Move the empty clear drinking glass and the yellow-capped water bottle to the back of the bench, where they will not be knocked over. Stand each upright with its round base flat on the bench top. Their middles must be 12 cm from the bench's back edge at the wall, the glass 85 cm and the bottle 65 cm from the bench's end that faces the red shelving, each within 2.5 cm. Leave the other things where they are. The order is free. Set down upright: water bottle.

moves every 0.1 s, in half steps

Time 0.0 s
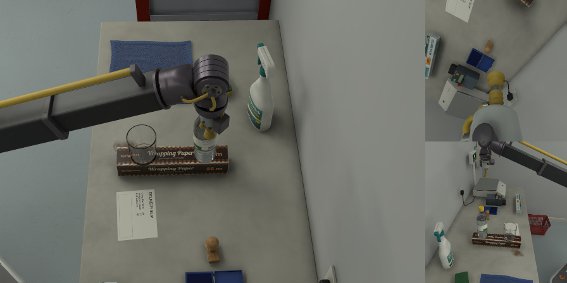C555 R506766438500600500567500574040e483726437

hold
R499500503500498500500
R499500509500494500500
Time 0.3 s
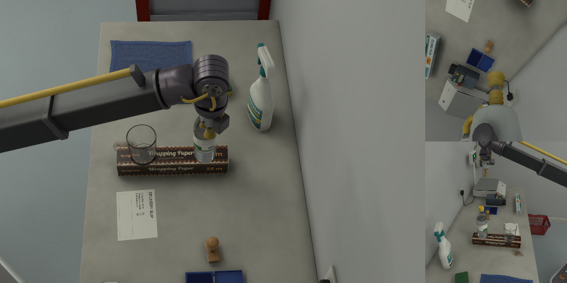C555 R506766438500600500567500574040e483726437

R499502517500486500500
R500504525500478500500
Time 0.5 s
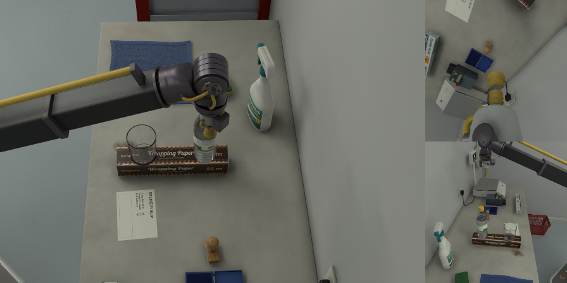C555 R506766439500600500564500577040e483727438

R498508534500470500500
R499508542500464500500
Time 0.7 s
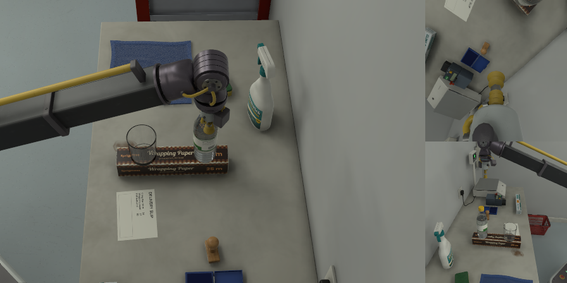C555 R506767442500600500556500583040e483727441

R498510547500462500500
R499510549500462500500
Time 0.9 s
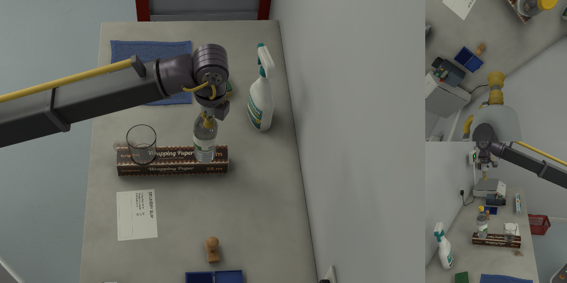C555 R506768447500600500544500590040e483728446

R499510544500462500500
R500510546500460500500
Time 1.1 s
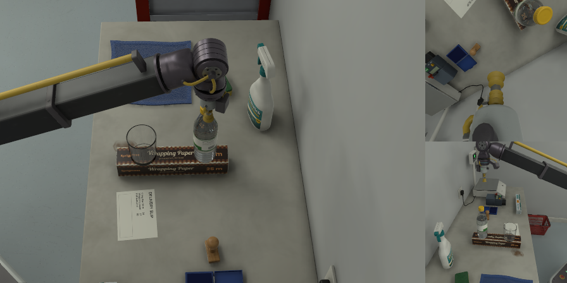C555 R506769452500600500532500595040e482729450

R500512546500462500500
R498514547500462500500
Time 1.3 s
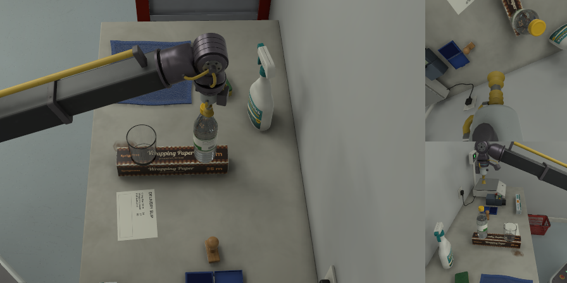C555 R506770456500600500519500598040e482730454

R498514547500460500500
R498514547500460500500
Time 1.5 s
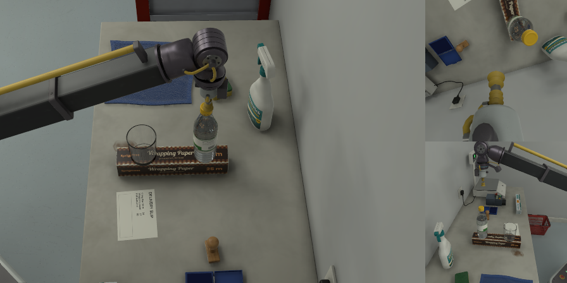C555 R506771461500600500505500600040e482731459

R498516547500462500500
R498518547500462500500
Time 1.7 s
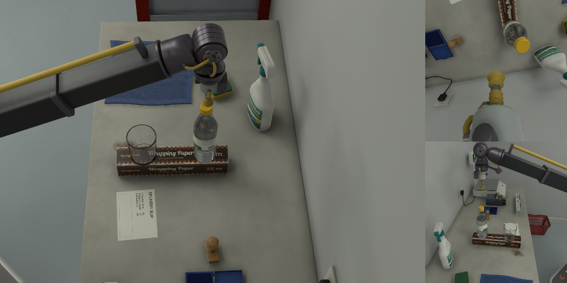C555 R505773466500600500491500600040e482733463

R498522547500462500500
R500524546502462499500
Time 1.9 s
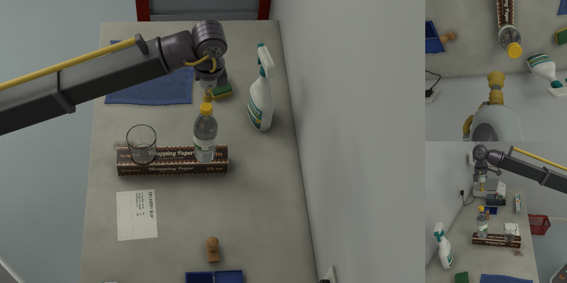C555 R505775471500600499478501597040e482735467

R499530542502464499500
R499534536500468500500
